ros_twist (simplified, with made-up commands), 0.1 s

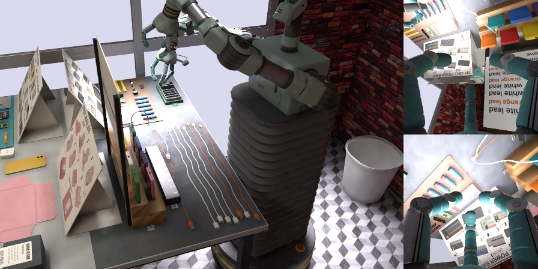R 398 -398 218, 36 7 -93, 91 19 37, 30, tips 0 -23 146, 19 11 146, -20 11 146. L 492 -201 468, 24 -28 -93, 2 96 -29, 62, tips 0 38 141, 34 -19 141, -34 -20 140. Base. Camera 1055 1117 1116, -41 -70 -59, -87 49 3

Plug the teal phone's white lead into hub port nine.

right_twist: {linear: {x: 0.000, y: 0.000, z: 0.000}, angular: {x: 0.00, y: 0.00, z: 0.00}}
right_gripper: {position: 0.029}
right_thumb: {thumb_x: 0.000, thumb_y: 0.000, thumb_z: 0.000}
right_index: {index_x: 0.000, index_y: 0.000, index_z: 0.000}
right_middle: {middle_x: 0.000, middle_y: 0.000, middle_z: 0.000}
left_twist: {linear: {x: 0.003, y: 0.004, z: 0.002}, angular: {x: 0.00, y: 0.00, z: 0.00}}
left_gripper: {position: 0.062}
left_thumb: {thumb_x: 0.000, thumb_y: 0.000, thumb_z: 0.000}
left_index: {index_x: 0.000, index_y: 0.000, index_z: 0.000}
left_middle: {middle_x: 0.000, middle_y: 0.000, middle_z: 0.000}
cmd_vel: {linear: {x: -0.041, y: -0.214}, angular: {z: -0.01}}
